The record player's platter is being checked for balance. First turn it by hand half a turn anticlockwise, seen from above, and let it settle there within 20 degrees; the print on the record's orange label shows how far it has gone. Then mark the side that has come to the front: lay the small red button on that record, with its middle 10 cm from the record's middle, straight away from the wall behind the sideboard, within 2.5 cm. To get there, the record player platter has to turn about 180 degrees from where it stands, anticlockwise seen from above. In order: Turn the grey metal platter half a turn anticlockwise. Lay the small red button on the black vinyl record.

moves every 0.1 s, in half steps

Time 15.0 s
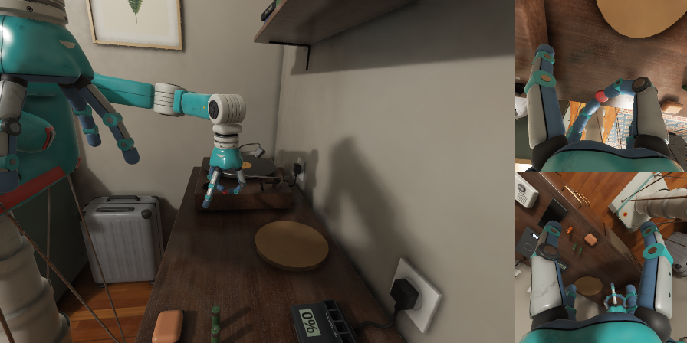C521 R446524314499600499487501599126t500427623i572500623m500572623r428500623e429483246 L483568392502600501587499451015t500515611i580500620m500487611r414500617e433518447

L477466596504524497500
L474482603504526497500
L474492605504528497500
L474498605504528497500
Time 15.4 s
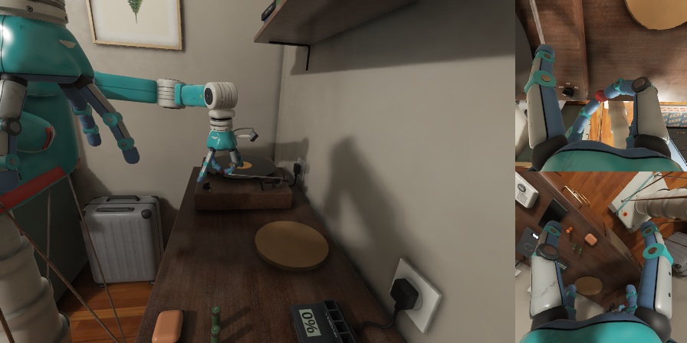C521 R446524315499600499487501599126t500427623i572500623m500572623r428500623e429483246 L478564414504600504576499435015t500515611i580500620m500487611r414500617e427515468

L474498605504528497500
L474498605504528497500
L474498605503528495500
L474498603503526495500
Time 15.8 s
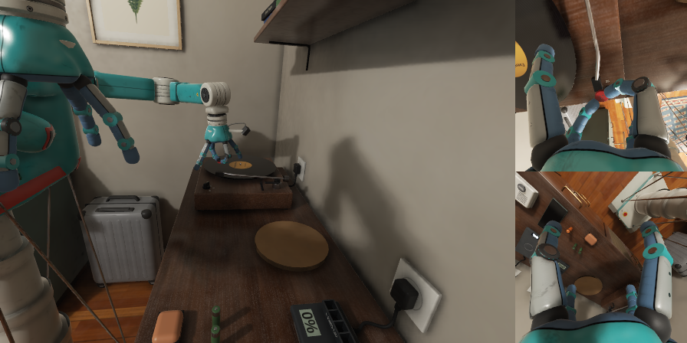C521 R446524315499600499487501599126t500427623i572500623m500572623r428500623e429483246 L473564437508600505561499421015t500515611i580500620m500487611r414500617e416514485

L474498605504526497500
L474498605504526497500
L474498605504524497500
L474506603504520497500
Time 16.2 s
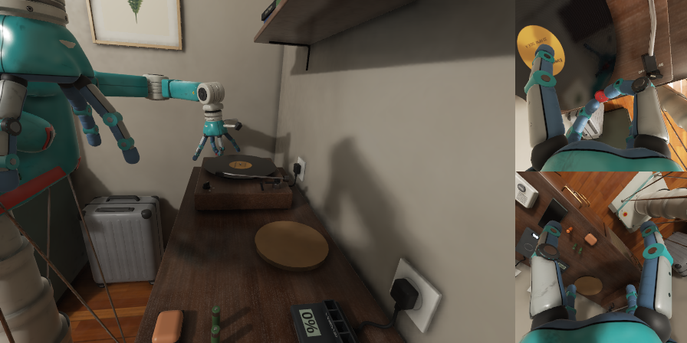C521 R446524315499600499487501599126t500427623i572500623m500572623r428500623e429483246 L469565459511599505545500411015t500515611i580500620m500487611r414500617e402511498

L476518598504516497500
L480542586502510498500
L484562569
L488562542t500496498i499500500m500505498
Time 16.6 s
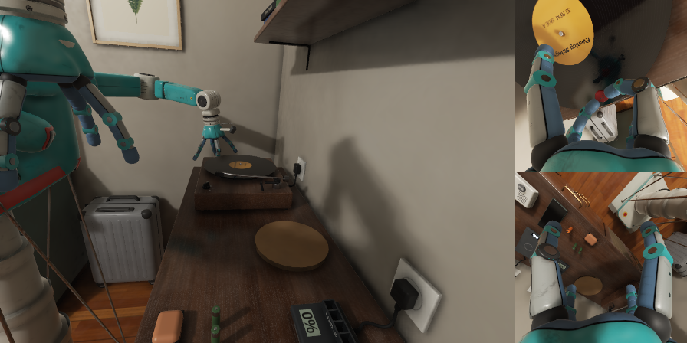C521 R446524315499600499487501599126t500427623i572500623m500572623r428500623e429483246 L465574478513599505538500408015t500515611i580500620m500487611r414500617e391512504

L494550517
L498534502
L498520498
hold
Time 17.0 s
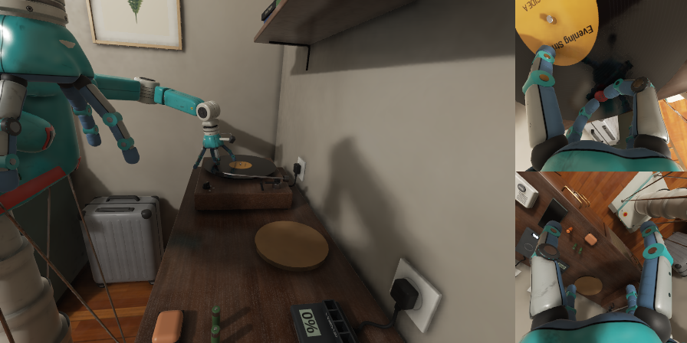C521 R446524315499600499487501599126t500427623i572500623m500572623r428500623e429483246 L464582480513599505538500408014t500514611i579500620m500487612r414500617e390516505

L498500500
hold
hold
L500492500t500498499m500503498
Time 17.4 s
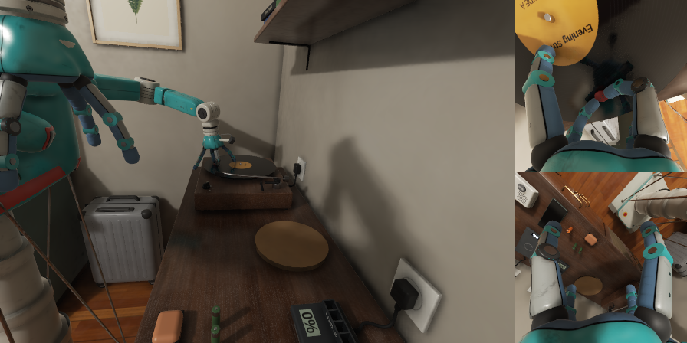C521 R446524315499600499487501599126t500427623i572500623m500572623r428500623e429483246 L464583480513599505538500408014t500514611i579500620m500487612r414500617e390516505

L500486498t500500499m500501500r499500500
Lt500502500m500498500
L498494500t500503500m500497500
L498496500t500505501i502500499m500493500r499500499
